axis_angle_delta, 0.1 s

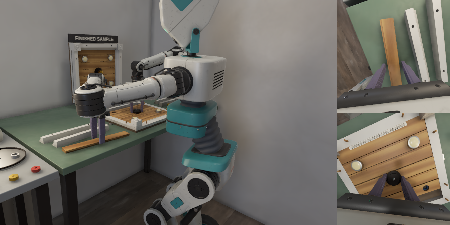R 437 -122 40, 0 0 -100, 67 74 0, 51. L 374 284 23, 0 0 -100, 94 -34 0, 57. Base. Camera -326 1054 476, 40 -86 -30, -90 -44 6

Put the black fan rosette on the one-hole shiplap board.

right position: 0.0 0.0 0.0; gripper: 6.3
left position: 0.0 0.0 0.0; gripper: 3.3
base: 0.0 0.0 0.0
